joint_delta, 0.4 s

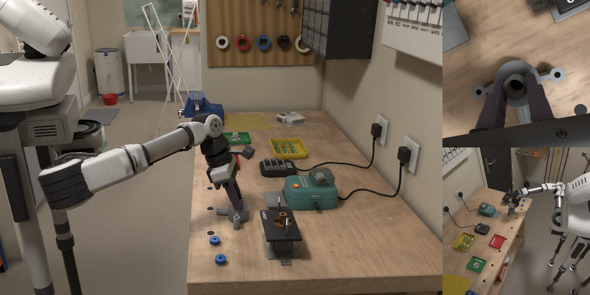R joints 92 105 -75 123 -87 82 57, 653 -201 51, 33 -13 -93, -37 -93 0, 24. Torso joints 522. Base. Camera 424 -1111 597, 18 91 -38, 98 -20 -1

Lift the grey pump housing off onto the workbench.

R500498495502496498501520 B500500500
